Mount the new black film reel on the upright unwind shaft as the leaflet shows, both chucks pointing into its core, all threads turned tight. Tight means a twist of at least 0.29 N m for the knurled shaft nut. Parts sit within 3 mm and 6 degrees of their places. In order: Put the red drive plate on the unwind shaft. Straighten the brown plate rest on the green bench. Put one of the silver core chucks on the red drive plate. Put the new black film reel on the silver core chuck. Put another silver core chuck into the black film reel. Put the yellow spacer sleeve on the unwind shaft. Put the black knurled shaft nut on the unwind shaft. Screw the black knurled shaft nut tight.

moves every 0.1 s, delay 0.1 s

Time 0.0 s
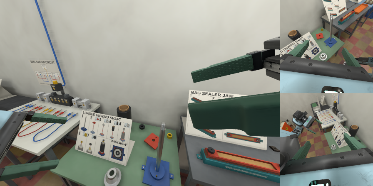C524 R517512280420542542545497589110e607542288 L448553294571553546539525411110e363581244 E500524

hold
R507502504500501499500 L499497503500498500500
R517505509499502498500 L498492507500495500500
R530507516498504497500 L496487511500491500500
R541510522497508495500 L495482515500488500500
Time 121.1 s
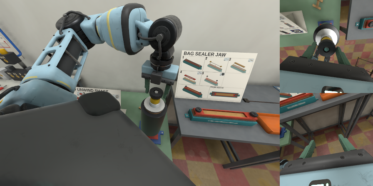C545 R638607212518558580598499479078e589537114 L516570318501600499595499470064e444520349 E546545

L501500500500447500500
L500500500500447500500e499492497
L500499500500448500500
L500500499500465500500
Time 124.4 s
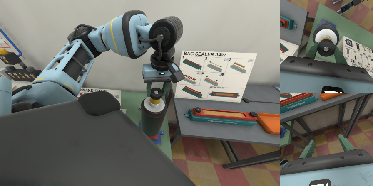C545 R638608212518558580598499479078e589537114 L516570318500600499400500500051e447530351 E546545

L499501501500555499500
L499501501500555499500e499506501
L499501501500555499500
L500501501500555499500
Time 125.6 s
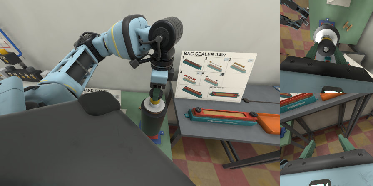C545 R638608212518558580598499479078e589537114 L516570318500600500521500598051e449536352 E546545

hold
L500500500
hold
L501500500500498500500
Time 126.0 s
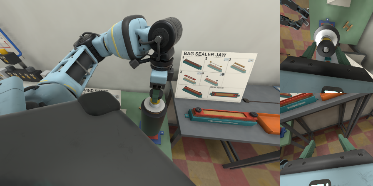C545 R638608212518558580598499479078e589537114 L516571318500600499522501598064e449536352 E546545

L500500500500482500500
L500500500500461500500e498493499
L500500500500449500500
L500500500500447500500
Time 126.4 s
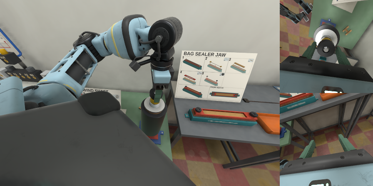C545 R638608212518558580598499479078e589537114 L516571318500600499492501600064e449535352 E546545

L500500500500447500500e498493499
L500500500500447500500
L500500500499447500500
L500500500499447500500e497494499
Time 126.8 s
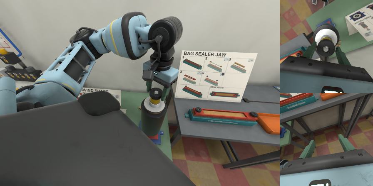C545 R638607212518558580598499479078e589537114 L516570318500600500422500563064e448532351 E546545

L500500500500446500500
L500499500500446500500
L500500500500447500500e498494499
L500500500500447500500
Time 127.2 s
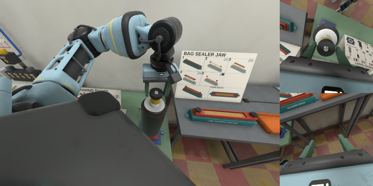C545 R638608212518558580598499479078e589537114 L516570318500600500401500488064e447530351 E546545

L500500500499447500500e498491498
L500500500499447500500
L500500500500447500500
L500500500500446500500
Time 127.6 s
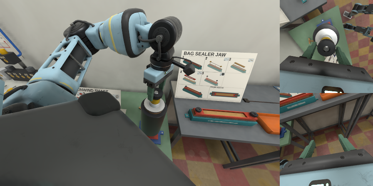C545 R638607212518558580598499479078e589537114 L516570318500600499440500420064e446526350 E546545

L500500500500447500500e498493498
L500500500500447500500
L500500500500447500500
L500500500499446500500e498493498
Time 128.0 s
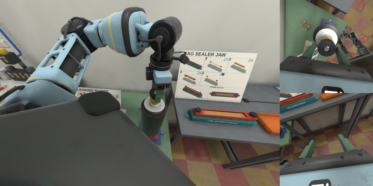C545 R638608212518558580598499479078e589537114 L516570318500600500517500401064e445524350 E546545

L500500500499446500500
L500499500500447500500
L500500500500447501500e498492498
L500500500500447500500
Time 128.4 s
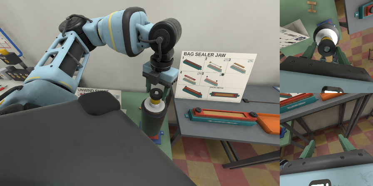C545 R638608212518558580598499479078e590537114 L516571318501600500583499445064e445522349 E546545

L500500500500447500500
L500499500500447500500e499491497
L500500500499447500500
L501500500499449500500
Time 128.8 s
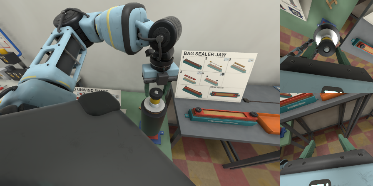C545 R638607212518558580598499479078e589537114 L516570318500600500597500522064e444518348 E546545

L500500500500466500500
L500500500500486500500
hold
hold
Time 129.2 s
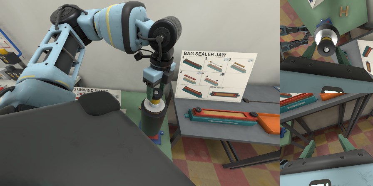C545 R638608212518558580598499479078e589537114 L516570318501600500574500568064e444516347 E546545

L500500500500500501476
hold
hold
hold
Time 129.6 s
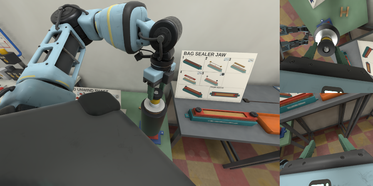C545 R638608212518558580598499479078e589537114 L516570318500600500574500568053e444516347 E546545

L500500500500502500500
L500500500500519500500e499499500
L500500500500541499500
L500500500500553499500
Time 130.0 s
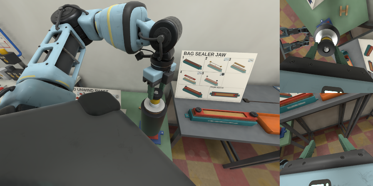C545 R638608212518558580598499479078e589537114 L516570318500600500581500559053e444516347 E546545

L500500500500555499500
L500500500500555499500e501507502
L499500500500555499500
L499500500500555499500
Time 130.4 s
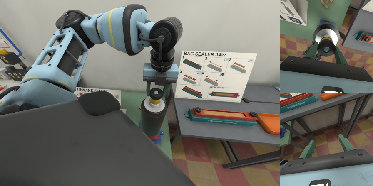C545 R638608212518558580598499479078e589537114 L516571318500600500598500481053e445520348 E546545

L499500500500555499500e499507502
L499500500500556499500
L499500500500556499500
L499500500500555499500e501506501
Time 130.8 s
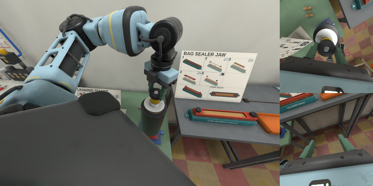C545 R638608212518558580598499479078e589537114 L516571318500600500552500415053e445523349 E546545

L499500500500555499500
L499500500500555499500
L499500500500555500500e500507502
L498500500500555500500
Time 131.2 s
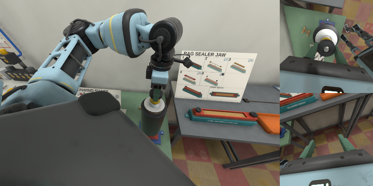C545 R638608212518558580598499479078e589537114 L516571318500600500471500404053e446526350 E546545

L499500500500555500500e501505501
L499500501500556500500
L499500501500555500500
L499500501500555500500e501506501
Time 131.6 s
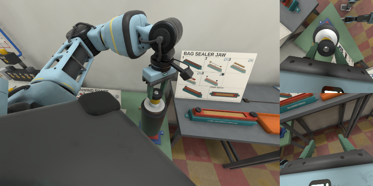C545 R638608212518557580598499479078e589537114 L516571318500600500409500457053e447529351 E546545

L499500501500555500500
L499500501500556500500
L499500501500555500500e501506501
L499500501500555499500
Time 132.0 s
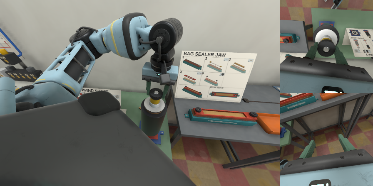C545 R638608212518558580598499479078e589537114 L516571318500600500408500539053e448532352 E546545

L499501501500555499500e501505500
L499501501500556499500
L500501500500554499500
L500501500500546499500e499505501
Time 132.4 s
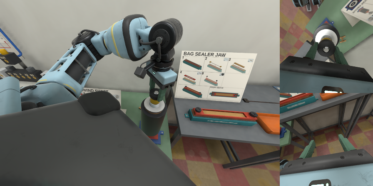C545 R638608212518558580598499479078e589537114 L516571318500600500467500594053e448535352 E546545

L499501500500535500500
L499500500500521500500
L499500500500508500500
hold
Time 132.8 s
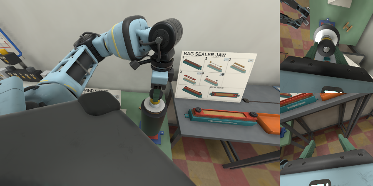C545 R638608212518558580598499479078e589537114 L516571318500600500520500598053e449536352 E546545

hold
L499500500500500500511
hold
L500500500
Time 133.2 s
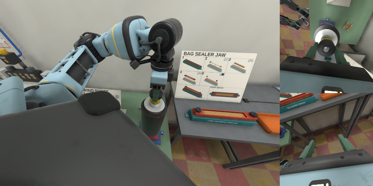C545 R638608212518558580598499479078e589537114 L516571318500600500522500598059e449536352 E546545

hold
L501500500500491500500
L500500500500470500500
L500500500500453500500e498492499
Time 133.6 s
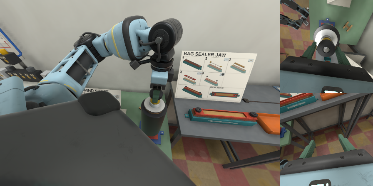C545 R638608212518558580598499479078e589537114 L516571318500600500517500599064e449536352 E546545

L500500500499448500500
L500500500499447500500
L500500500500447500500
L500500500500447500500e497493499
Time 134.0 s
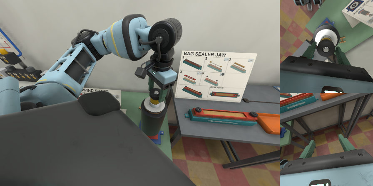C545 R638608212518558580598499479078e589537114 L516571318500600499445501583064e448534352 E546545

L500500500500447500500
L500500500500447500500
L500500500500446500500e497492499
L500499500500446500500
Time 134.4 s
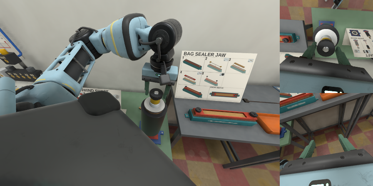C545 R638608212518558580598499479078e589537114 L516571318500600500402500518064e447532351 E546545

L500500500499447500500
L500500500499447500500
L500500500500446500500e499492498
L500500500500446500500
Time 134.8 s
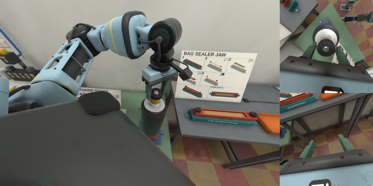C545 R638608212518558580598499479078e589537114 L516571318500600499419500441064e446529351 E546545

L500500500500447500500
L500500500500447500500e499494499
L500499500500447500500
L500500500499447500500e498492497
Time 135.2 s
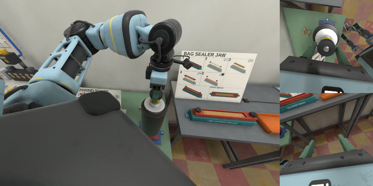C545 R638608212518558580598499479078e589537114 L516571318501600500487500401064e446526350 E546545

L500500500499447500500
L500500500500447500500
L500500500500446501500e499492498
L500500500500446501500
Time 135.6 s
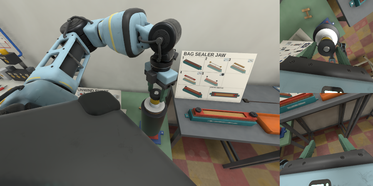C545 R638608212518558580598499479078e589537114 L516571318501600500563499422064e445524350 E546545

L500499500500447500500
L500500500500447500500e499494498
L500500500500447500500
L500500500500447500500e498491497
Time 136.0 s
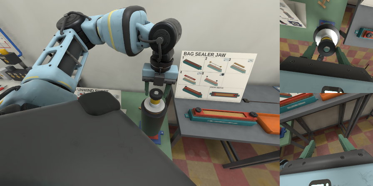C545 R638608212518558580598499479078e589537114 L516571318500600500600500492064e445520349 E546545

L500500500499446500500
L500500500499455500500
L500500500500476500500
L500500500500493500500
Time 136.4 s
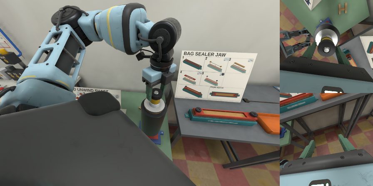C545 R638608212518558580598499479078e589537114 L516571318500600499577500563064e444517347 E546545

hold
hold
L500500500500500500476
hold
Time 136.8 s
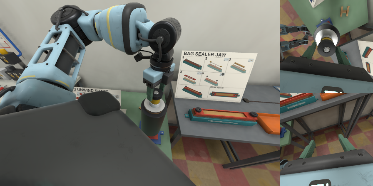C545 R638608212518558580598499479078e589537114 L516571318501600499573500568064e444517347 E546545

L501500500
hold
L500500500500509500500
L500500500500531500500e501501500
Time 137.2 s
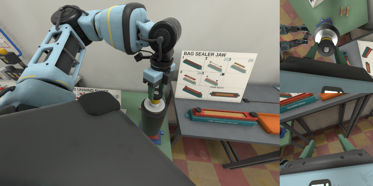C545 R638608212518558580598499479078e589537114 L516571318501600499574500567053e444517347 E546545

L500500500501548500500
L500500500501554500500
L500500500501555500500
L500500500501555500500e501505502
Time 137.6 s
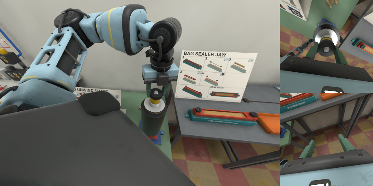C545 R638608212518558580598499479078e589537114 L516571318500600499600500503053e444519348 E546545

L500500500501555500500
L500500500501555500500
L500500500500555500500
L499500500500555499500e501506501
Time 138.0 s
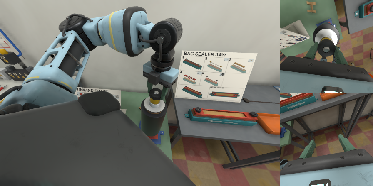C545 R638608212518558580598499479078e589537114 L516571318500600499569500428053e445522349 E546545

L499500500500556499500
L499500500500555499500
L499500500500555499500e501506501
L499500500500555499500
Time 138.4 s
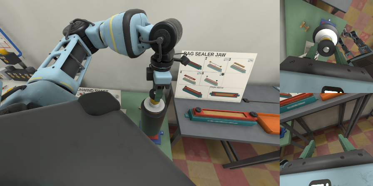C545 R638608212518558580598499479078e589537114 L516571318500600499492499400053e446526350 E546545

L499500500500555500500
L499500500500555499500e499504501
L499500501500555499500
L499500501501555499500
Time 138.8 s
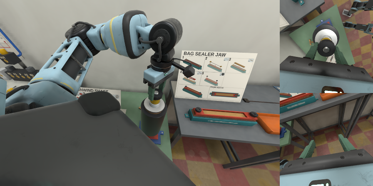C545 R638608212518558580598499479078e589537114 L516571318500600499421499439053e446528351 E546545

L499501501501556499500
L499501501501555499500e500506501
L500501501500555499500
L500501501500556499500
